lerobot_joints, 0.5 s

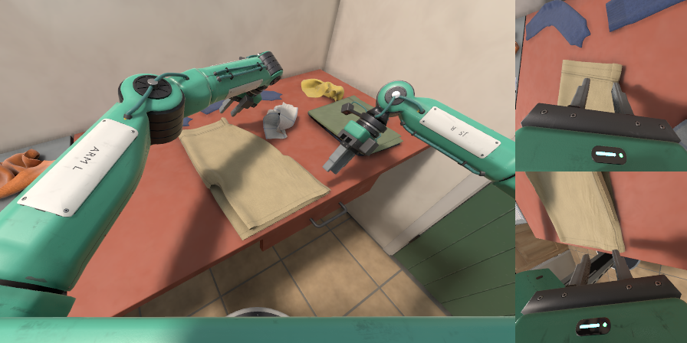R joints 69 54 -64 104 -63 88 -161, 512 -203 902, -31 55 -77, 38 -67 -64, 40. L joints 94 -6 -110 35 73 -102 60, 791 103 901, 12 65 -75, 42 -72 -56, 39. Torso joints 521. Base. Head 0 48. Camera 135 -2 1310, 67 0 -75, 0 -100 0
{"right_j1.pos": 69.0, "right_j2.pos": 54.2, "right_j3.pos": -64.4, "right_j4.pos": 103.8, "right_j5.pos": -62.6, "right_j6.pos": 88.2, "right_j7.pos": -160.6, "right_grip.pos": 36, "left_j1.pos": 94.5, "left_j2.pos": -6.2, "left_j3.pos": -110.1, "left_j4.pos": 35.5, "left_j5.pos": 72.9, "left_j6.pos": -102.0, "left_j7.pos": 60.5, "left_grip.pos": 36, "t1.pos": 521.3, "forward.pos": 0.0, "left.pos": 0.0, "turn_left.pos": 0.0, "pan.pos": -0.1, "tilt.pos": 48.1}

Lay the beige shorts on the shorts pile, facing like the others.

{"right_j1.pos": 78.7, "right_j2.pos": 50.7, "right_j3.pos": -66.4, "right_j4.pos": 104.6, "right_j5.pos": -68.4, "right_j6.pos": 94.6, "right_j7.pos": -152.9, "right_grip.pos": 42, "left_j1.pos": 99.0, "left_j2.pos": 3.6, "left_j3.pos": -101.9, "left_j4.pos": 52.4, "left_j5.pos": 77.1, "left_j6.pos": -101.3, "left_j7.pos": 71.4, "left_grip.pos": 42, "t1.pos": 521.3, "forward.pos": 0.0, "left.pos": -0.1, "turn_left.pos": 0.0, "pan.pos": -0.2, "tilt.pos": 48.1}
